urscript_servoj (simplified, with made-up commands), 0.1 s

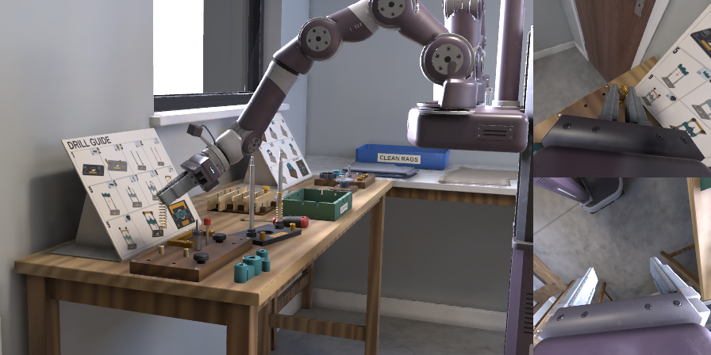R joints 92 -4 31 119 0 34 13, 52 -461 306, 0 0 -100, 96 -27 0, 94. L joints 8 47 56 47 -120 35 -32, 617 382 148, 58 59 -56, 71 -70 0, 16. Torso joints 871. Base. Camera -83 1644 407, 34 -93 -15, -94 -35 2
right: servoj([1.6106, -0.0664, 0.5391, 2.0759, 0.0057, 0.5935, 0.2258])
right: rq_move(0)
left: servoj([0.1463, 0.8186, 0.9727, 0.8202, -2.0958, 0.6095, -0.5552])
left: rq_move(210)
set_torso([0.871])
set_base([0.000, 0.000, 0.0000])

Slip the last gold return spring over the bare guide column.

right: servoj([1.6125, -0.0648, 0.5391, 2.0745, 0.0064, 0.5938, 0.2232])
left: servoj([0.0982, 0.6481, 1.0816, 0.9143, -2.1604, 0.6174, -0.4996])
left: rq_move(224)
set_base([0.000, 0.000, -0.0001])
